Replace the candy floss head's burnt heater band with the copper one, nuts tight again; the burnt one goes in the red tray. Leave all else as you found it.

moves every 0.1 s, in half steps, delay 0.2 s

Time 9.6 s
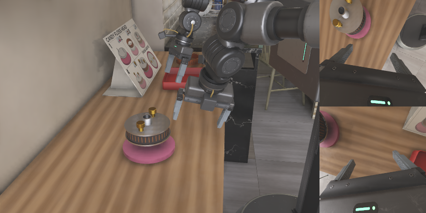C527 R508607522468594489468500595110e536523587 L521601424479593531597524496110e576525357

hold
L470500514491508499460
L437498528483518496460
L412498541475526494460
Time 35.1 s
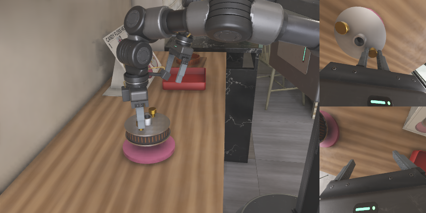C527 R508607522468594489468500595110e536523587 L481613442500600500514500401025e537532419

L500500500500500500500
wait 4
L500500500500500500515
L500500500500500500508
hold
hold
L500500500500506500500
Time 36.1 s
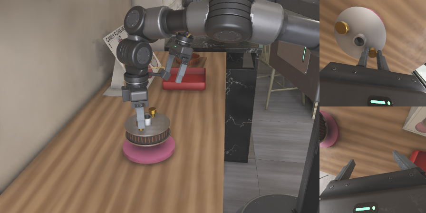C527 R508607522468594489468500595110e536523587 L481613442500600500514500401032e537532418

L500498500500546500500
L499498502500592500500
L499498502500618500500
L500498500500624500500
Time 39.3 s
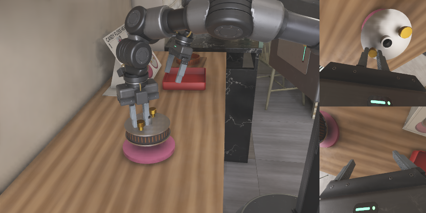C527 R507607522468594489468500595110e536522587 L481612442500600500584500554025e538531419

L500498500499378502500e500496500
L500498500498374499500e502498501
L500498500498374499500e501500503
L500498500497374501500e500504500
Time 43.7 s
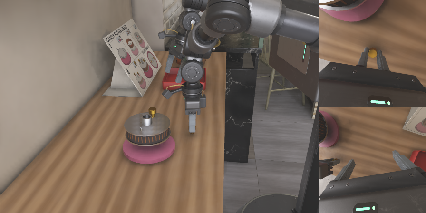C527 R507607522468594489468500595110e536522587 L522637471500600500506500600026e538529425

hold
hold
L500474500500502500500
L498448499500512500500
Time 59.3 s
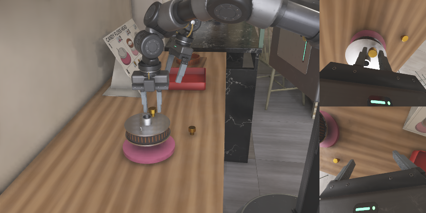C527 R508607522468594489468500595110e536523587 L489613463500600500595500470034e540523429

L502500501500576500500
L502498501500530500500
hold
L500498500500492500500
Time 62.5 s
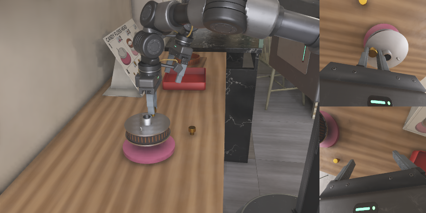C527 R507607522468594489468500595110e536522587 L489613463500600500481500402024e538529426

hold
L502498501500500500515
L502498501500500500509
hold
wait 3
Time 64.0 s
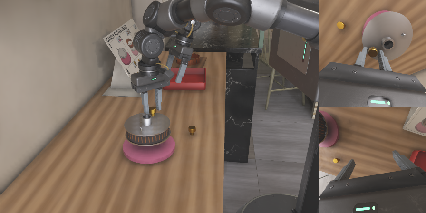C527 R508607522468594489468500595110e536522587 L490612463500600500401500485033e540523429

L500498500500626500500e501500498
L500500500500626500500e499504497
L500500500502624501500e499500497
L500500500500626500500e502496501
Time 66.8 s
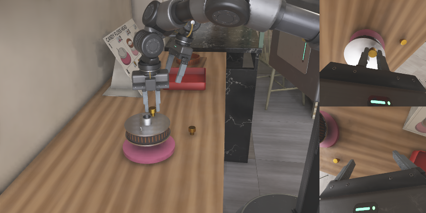C527 R507607522468594489468500595110e536522587 L489612464500600500597500525025e539526428

L503500499500376500500e499508494
L503500499500374500500e501498498
L503500499500376500500e501498498
L503500499500374500500e500500500
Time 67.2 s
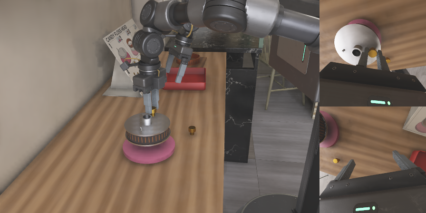C527 R507607522468594489468500595110e536522587 L489612463500600500541500591025e538528427

L504500500500374500500e500502496
L504500500500374500500e501496498
L504500500500376500500e501496503
L503500502500376500500e500502500
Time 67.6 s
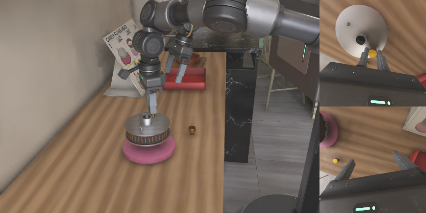C527 R507607522468594489468500595110e536522587 L489612463500600500453500588025e538528427

L503500502500374500500e500502500
L503500502500376500500e502496501
L503500502500376500500e502496501
L502500504500376500500e500502500
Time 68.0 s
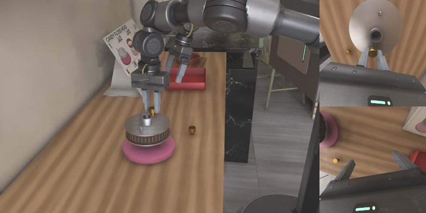C527 R507607522468594489468500595110e536522587 L489612463500600500402500519025e538528427

L501500503500376500500e500502500
L501500503502374501500e500498500
L501500503500376500500e501500498
L501500503500376500500e498506499
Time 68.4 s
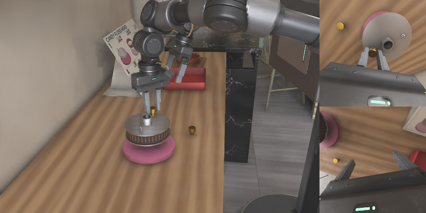C527 R508607522468594489468500595110e536522587 L490612463500600500424500435025e538528427

L499500502500400500500e501500498
L499500502500450500500
hold
hold
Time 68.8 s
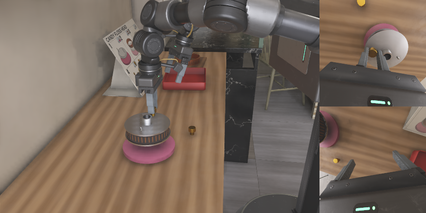C527 R508607522468594489468500595110e536522587 L490612463500600500480500402025e538528427

L499500502500500500515
L499500502500500500509
hold
hold
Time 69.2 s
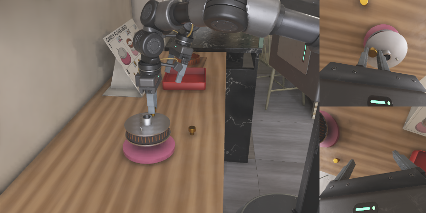C527 R508607522468594489468500595110e536522587 L490612463500600500481500402035e538528427

L501500498500508500500
L501500498502550501500
L500500500502596501500
L500498500500620500500
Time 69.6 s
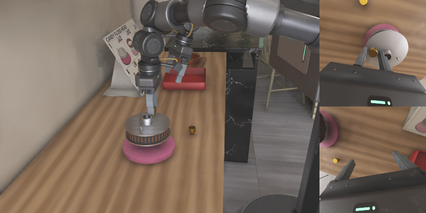C527 R508607522468594489468500595110e536522587 L489612463500600500468500405034e538528427

L502500501500624500500e512470515
L500498500500624500500e509478508
L501498498500624500500e503492502
L500500500500624500500e501500498
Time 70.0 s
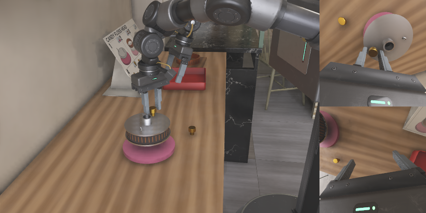C527 R508607522468594489468500595110e536523587 L489612463500600500407500464034e540523429

L500502500500626500500e502498501
L500500500500624500500e502498501
L500498500499626502500e501498498
L500498500502626501500e499500497
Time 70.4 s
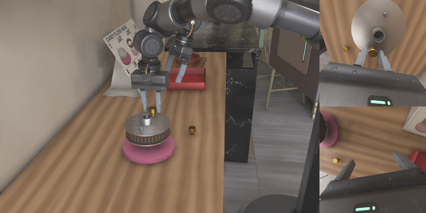C527 R507607522468594489468500595110e536522587 L489612463501600500413500549034e540523429

L500500500500624500500e501500498
L501500498500624500500e500500500
L502500501500626500500e500500500
L500500500500626500500e501498498
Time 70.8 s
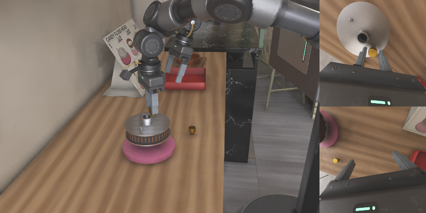C527 R508607522468594489468500595110e536523587 L490612463500600500484500599034e540523429

L500500500500626500500e502498501
L500500500500624500500e501500498
L500500500500624500500e499502497
L500500500500624500500e499502497
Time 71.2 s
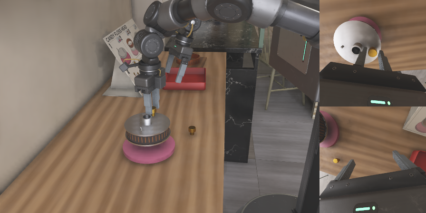C527 R508607522468594489468500595110e536523587 L490612463500600500568500574034e540522429

L500500500500626500500e501500498
L500500500500624500500e503498499
L500498500500618500467e501498498
L502498501500576500500
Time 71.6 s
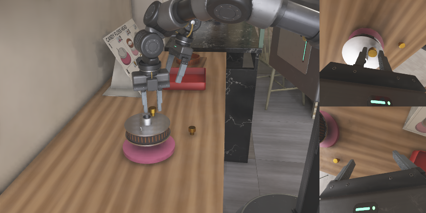C527 R508607522468594489468500595110e536523587 L489612463500600500600500494034e540522429

L500500500500530500500
hold
L500500500500492500500
L500500500500450500500
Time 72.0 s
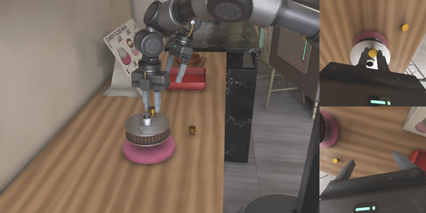C527 R508607522468594489468500595110e536522587 L489612463500600500592500461025e540522429

L500500500500404500500
L500500500500380500500
L501500498500376500500
L503500499500374500500e494520491
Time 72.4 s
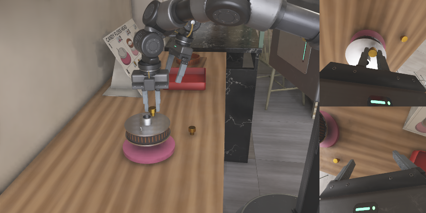C527 R507607522468594489468500595110e536522587 L489612463500600500599500515025e539526428

L503500499500374500500e498508496
L503500499500374500500e500500500
L503500499500376500500e500500500
L502500501500378500500e501500498
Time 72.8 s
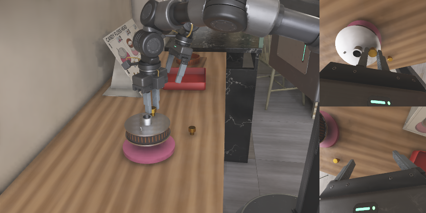C527 R507607522468594489468500595110e536522587 L489612463500600500539500592025e538528427

L502500501500376500500e501500498
L502500501500374500500e501500498
L502500501500374500500e501500498
L502500501500376500500e501500498
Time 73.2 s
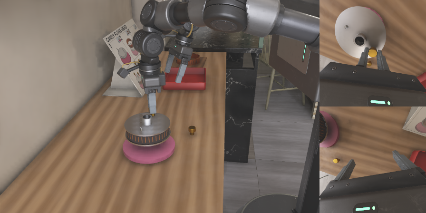C527 R507607522468594489468500595110e536522587 L489612463500600500453500588025e538528427

L502500501500376500500e501498498
L502500501500376500500e501498498
L502500501500374500500e499502497
L502500501500376500500e501500498
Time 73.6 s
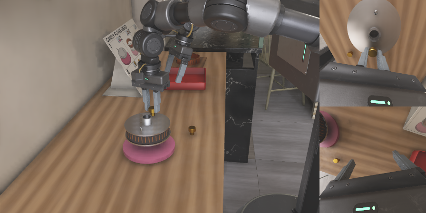C527 R508607522468594489468500595110e536522587 L489612463500600500402500518025e538528427

L502498501500376500500e502496501
L502498501500374500500e500500500
L500496500500376500500e500498500
L500496500500376500500e502496501
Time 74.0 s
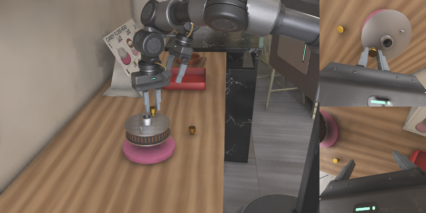C527 R508607522468594489468500595110e536523587 L490612463500600500424500435025e538528427

L500496500500382500500e503492502
L502496501500426500500
L502498501500470500500
L500500500
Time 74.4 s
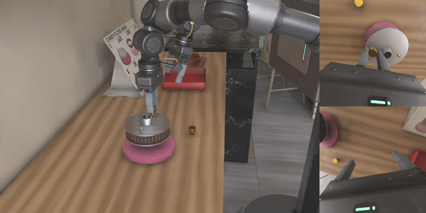C527 R508607522468594489468500595110e536522587 L490611463500600500479500402025e538527427

hold
hold
L503474499500504500500
L507456493500512500500
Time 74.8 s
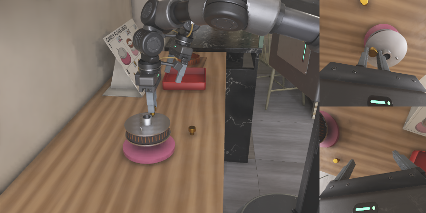C527 R507607522468594489468500595110e536522587 L489611463500600500481500402025e538527427

L530470472502536501500
L555502447500562500500e520470418
L571524429500576500500e524476399
L573532423501578498500e526484400
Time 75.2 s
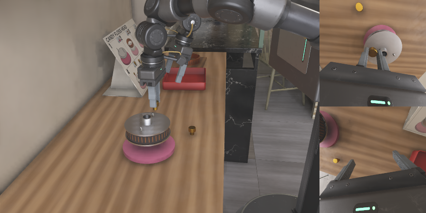C527 R508607522468594489468500595110e536523587 L497607456499600500452499413025e541521418

L570536424501578498500e524496406
L563542420500582500500e526500415
L547548416500582500500
L530552412500582500500e518532424
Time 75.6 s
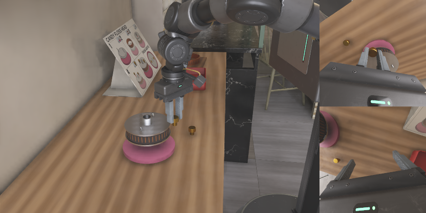C527 R508607522468594489468500595110e536522587 L511616440499600500412500453025e547519399

L507560414498582499500e509554430
L493566422498578499500e503560447
L490566446500566500500e499556464
L494556472500550500500e495552478
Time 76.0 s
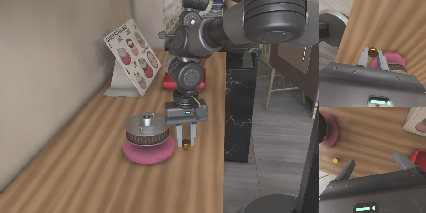C527 R508607522468594489468500595110e536523587 L512628423500600501400500508025e550528385

L498544492499530502500e493544488
L501532498499512502514
L500518500500502500512
L500506500500500500500
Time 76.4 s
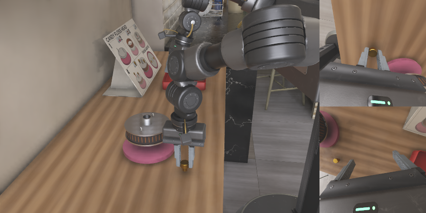C527 R508607522468594489468500595110e536523587 L512637421500600500403500526027e549537382

hold
hold
hold
L500474500
L499448502499506502510
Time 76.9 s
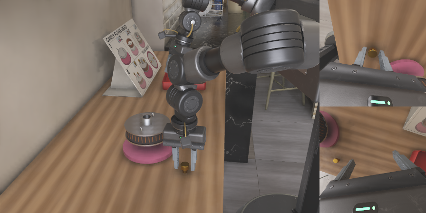C527 R508607522468594489468500595110e536523587 L512637421500600500403500526037e548538382

L493434507500528507500
L486436517501552513500
L473438530499566516500
L465442544496572517500e502454527
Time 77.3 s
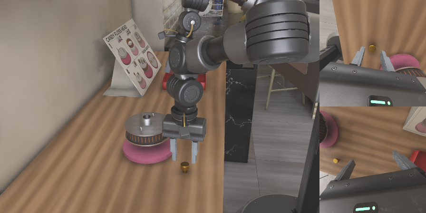C527 R508607522468594489468500595110e536523587 L511627422497600501408497539047e551530381

L456448555494576520500e496454540
L451452561492576521500
L448456566489574521500
L447458568487574520500
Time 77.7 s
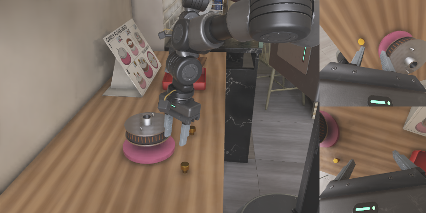C527 R508607522468594489468500595110e536522587 L503616431484599503440488580047e551521388

L447458568486572522500
L449460565484568521500
L458468554486558517500e496476550
L468476539489542514500
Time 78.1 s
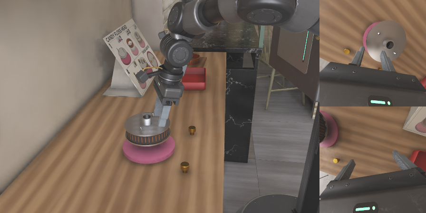C527 R508607522468594489468500595110e536522587 L492607445472596505490492599047e548516400

L482486521495522508500
L495494508498508503500
hold
hold
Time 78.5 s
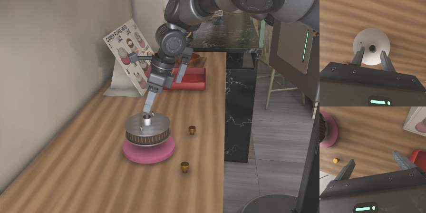C527 R508607522468594489468500595110e536523587 L486603452466594506516500599047e548513405

hold
L494530501
L489558502
L490566501
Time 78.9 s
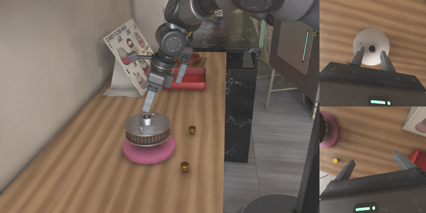C527 R508607522468594489468500595110e536523587 L486603452465594506516500599047e547515406

L496550500
L501528498
hold
hold
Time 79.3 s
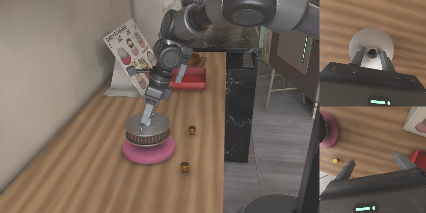C527 R507607522468594489468500595110e536523587 L484615453466594506516500599047e544522406

L500498500500500500460
L499500502500500500460
L500500500500500500460
L500500500500500500466
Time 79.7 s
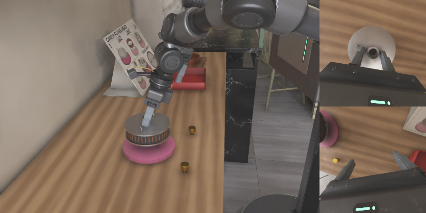C527 R508607522468594489468500595110e536523587 L485615453466594506516500599034e544522406

hold
hold
hold
hold
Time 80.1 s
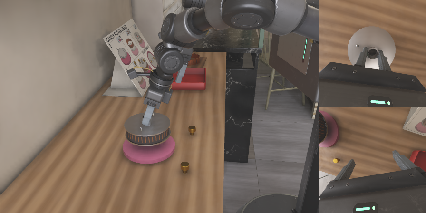C527 R508607522468594489468500595110e536523587 L485615453466594506516500599031e544522406

hold
L500470500
L504444493500496500500
L516438460500486500500
R500498496500500500460 L528454423501478498500e536464447
R485498471500496500460 L535474394501474498500
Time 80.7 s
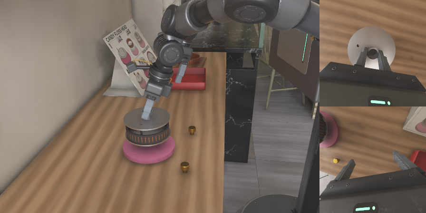C527 R507607522468594489468500595110e536523587 L486607450465594504512500599031e547517404

R467498441500490500460 L538492382501474498500e539500409
R453498418500486500460 L540506378499476497500e539518402
R444496405499484502460 L541508377498476499500e546518406
R446494403499484502460 L541506381500476500500e550520411
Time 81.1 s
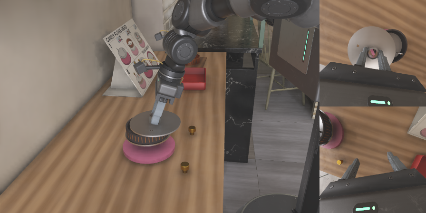C527 R502607512469594487463500593068e533523578 L494604427466594499494499600031e555515386

R446494403499484502470 L542504382500476500500e553530410
R443494404498484503500 L542504382500476500500
R443494404498484503500 L540506386499476502500
R442496401498482503500 L532506402499480502500
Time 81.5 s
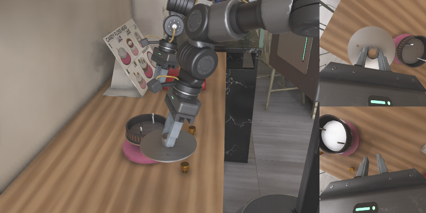C527 R489606489470594483451501587023e530525559 L503606399467594492475499597031e567521367

R443496404500482504500 L525502428497484501500
R447500412500484504500 L515500462
R456504424498486503500 L506500487
R470518450498490503500 L502498501500500500500
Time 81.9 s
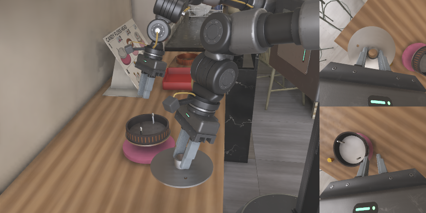C527 R479605472471593479442500581023e531529538 L508607386467594488466500594031e576524358

R485526479498494503500
R495520497499498502500
hold
R500500500 L499498502
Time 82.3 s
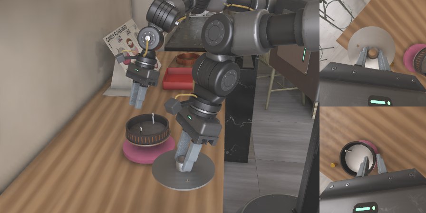C527 R475610465471593477438500578023e532534530 L508607386467594488466500594031e576524358

R500500500
hold
R499514502
R498542499
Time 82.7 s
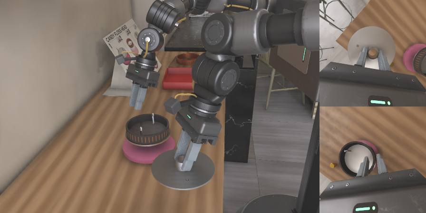C527 R475610465471593477438500578023e532534530 L508607386467594488466500594031e576524358

R498560499
R499558497
R500538500
R502518501 L502498501
